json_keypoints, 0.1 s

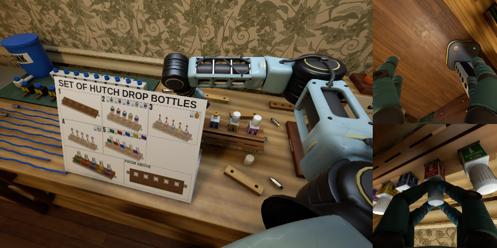R 494 -306 100, 16 -44 -88, 94 34 0, 3, tips 19 -8 131, 19 11 131, -19 11 131, -19 -8 131. L 329 404 241, 0 0 -100, 0 -100 0, 112, tips 19 66 131, 19 -66 131, -19 -66 131, -19 66 131. Base. Head -30 48. Camera 121 -39 518, 58 -34 -74, -51 -86 0
{"right": {"points": [475.2, -252.4, 205.6, 483.4, -309.4, 99.7, 504.8, -301.8, 99.7], "thumb": [19.3, -7.8, 131.4], "index": [18.6, 11.1, 131.2], "middle": [-18.6, 10.8, 131.4], "ring": [-18.6, -7.5, 130.7]}, "left": {"points": [328.8, 404.2, 361.4, 328.6, 338.1, 241.5, 328.6, 469.8, 241.2], "thumb": [18.6, 66.1, 131.1], "index": [18.6, -66.1, 131.0], "middle": [-18.6, -66.1, 131.0], "ring": [-18.6, 66.1, 131.0]}, "base": [0.0, 0.0, 0.000], "head": [-0.531, 0.830]}

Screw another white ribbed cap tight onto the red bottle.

{"right": {"points": [475.4, -252.9, 205.4, 485.0, -309.6, 99.6, 503.8, -303.0, 99.6], "thumb": [18.3, 6.6, 123.9], "index": [18.6, -11.9, 119.5], "middle": [-18.6, -11.9, 119.9], "ring": [-18.6, 11.1, 120.3]}, "left": {"points": [328.7, 403.8, 361.6, 328.4, 337.8, 241.7, 328.4, 469.5, 241.5]}, "base": [-0.1, 0.0, 0.000]}
